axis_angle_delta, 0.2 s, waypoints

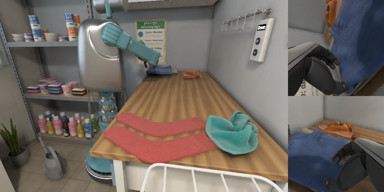R 407 208 932, 24 51 -83, 91 -42 0, 48, tips 15 15 124, 21 78 125, 4 78 125. L 489 387 931, 21 45 -87, -91 42 0, 46, tips 15 -16 124, 22 -78 126, 4 -78 125. Base. Camera 18 -1079 1163, 23 91 -36, 97 -25 -2

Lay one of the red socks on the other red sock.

right position: -0.2 -1.0 2.8; rotation: -0.82 0.57 0.00 1.1; gripper: 4.7; thumb: 0.0 0.0 0.0; index: 0.0 0.0 0.0; middle: 0.0 0.0 0.0
left position: -0.1 -1.0 2.8; rotation: -0.94 0.13 -0.32 1.6; thumb: 0.0 0.1 0.0; index: 0.0 0.0 0.0; middle: 0.0 0.0 0.0
base: 0.0 0.0 0.0
